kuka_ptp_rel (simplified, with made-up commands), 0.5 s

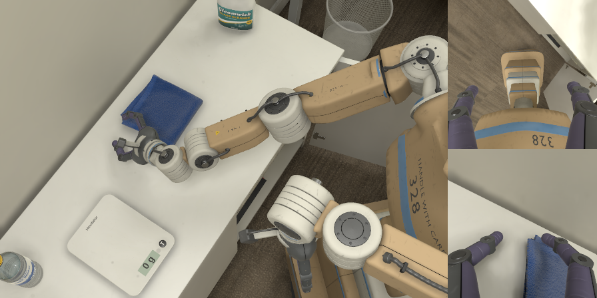R joints 67 7 -71 18 -1 -57 156, 677 -432 785, 53 -69 -50, -53 -73 44, 56, tips 0 -37 146, 0 36 147. L joints 157 -18 -143 67 4 85 -45, 362 -8 1111, -7 0 -100, 0 -100 0, 126, tips 0 75 146, 0 -74 147. Torso joints 412. Camera 490 146 1996, -5 -37 -93, -98 20 -3

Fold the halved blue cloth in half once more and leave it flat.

R: PTP_REL {A1 -11.44, A2 17.75, A3 10.97, A4 36.39, A5 6.80, A6 -8.81, A7 -6.61}
R: GRIP(20.1)
R: SET_thumb({thumb_x 0.0, thumb_y 20.0, thumb_z -2.8})
R: SET_index({index_x 0.0, index_y -26.4, index_z -4.9})
L: PTP_REL {A1 0.00, A2 0.00, A3 0.00, A4 0.17, A5 0.01, A6 -0.16, A7 0.00}
